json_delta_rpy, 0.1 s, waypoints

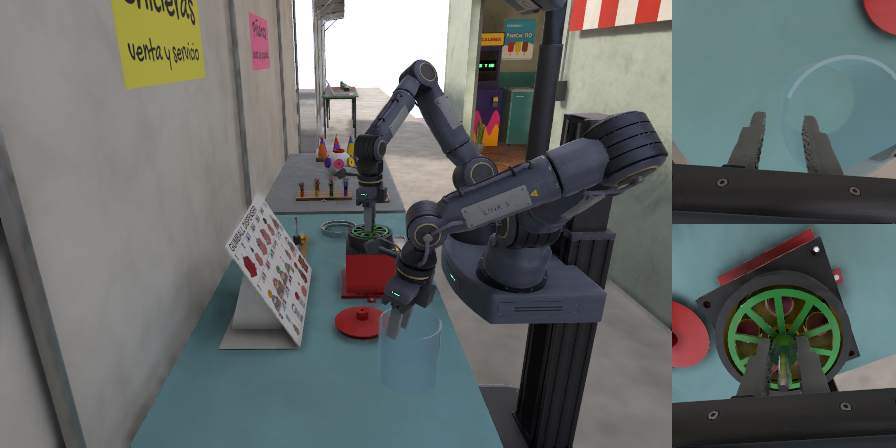R 388 -75 190, 0 0 -100, -36 -93 0, 21. L 369 391 153, 17 -13 -98, -58 -81 1, 33. Base. Camera 484 1148 641, 0 -94 -34, -100 1 -2

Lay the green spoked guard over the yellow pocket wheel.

{"right": {"position": {"x": 0.1, "y": 0.3, "z": 0.4}, "grip": 0.27}, "left": {"position": {"x": 0.2, "y": 0.1, "z": 0.5}, "rotation": {"roll": 0.3, "pitch": 0.0, "yaw": 0.4}}, "base": {"forward": 0.1, "left": -0.1, "turn_left": 0.0}}
